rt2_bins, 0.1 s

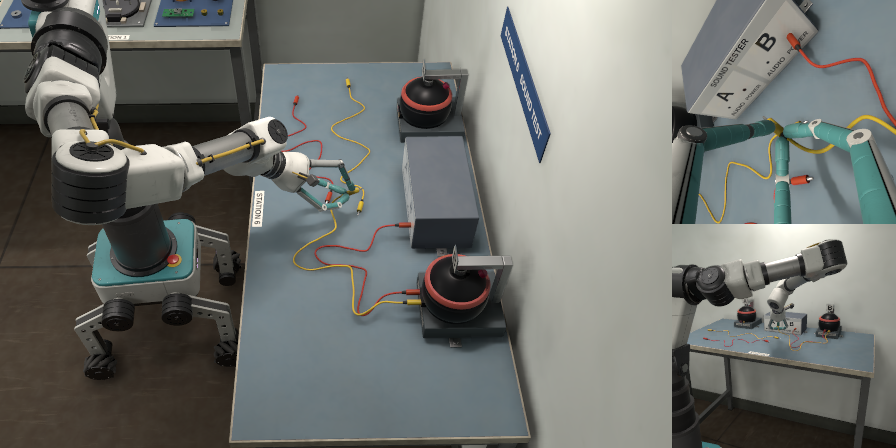R 568 -276 81, 70 18 -69, -67 -17 -72, 9, tips 0 -18 199, 7 2 197, -7 2 197. Base. Camera 443 -1214 1128, 7 63 -77, 99 -11 0

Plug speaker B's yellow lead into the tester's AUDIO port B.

0 139 125 124 128 129 113 247 128 128 128 128 128 128 128 128 128 128 128 128
